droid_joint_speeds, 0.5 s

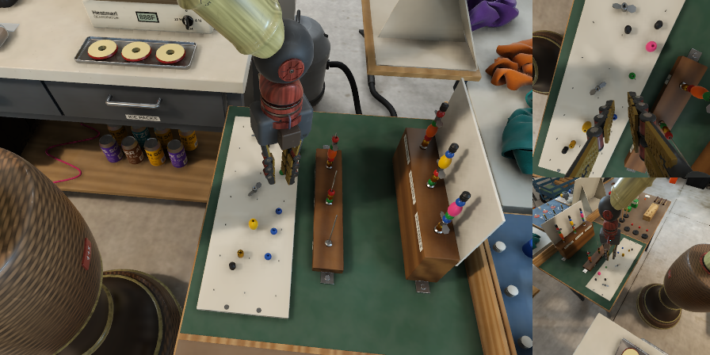R joints -5 20 32 89 0 38 85, 604 53 70, 1 0 -100, 98 17 1, 22. Torso joints 257. Camera 514 -365 665, 9 57 -82, 99 -16 -1

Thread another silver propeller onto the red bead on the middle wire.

[-0.05, -0.14, 0.07, 0.18, -0.01, -0.12, 0.77, 0.84, 0.000]
